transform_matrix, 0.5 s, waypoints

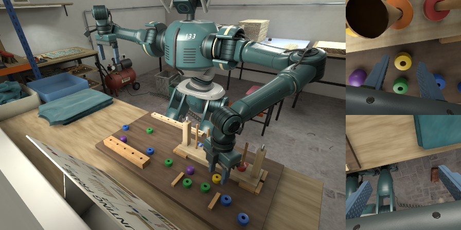R 286 -321 282, 0 0 -100, 0 -100 0, 110. L 442 386 49, 0 0 -100, 38 93 0, 46. Base. Camera 848 534 530, -66 -53 -52, -61 79 -3
right matrix: 1.000 0.000 -0.001 0.286 0.000 -1.000 0.000 -0.321 -0.001 0.000 -1.000 0.282; gripper: 0.110
left matrix: -0.927 0.376 -0.004 0.442 0.376 0.927 -0.003 0.386 0.002 -0.004 -1.000 0.049; gripper: 0.046
base: 0.000 0.000 0.000

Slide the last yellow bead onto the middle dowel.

left matrix: -0.927 0.376 0.004 0.442 0.376 0.927 0.001 0.386 -0.004 0.002 -1.000 0.031; gripper: 0.037
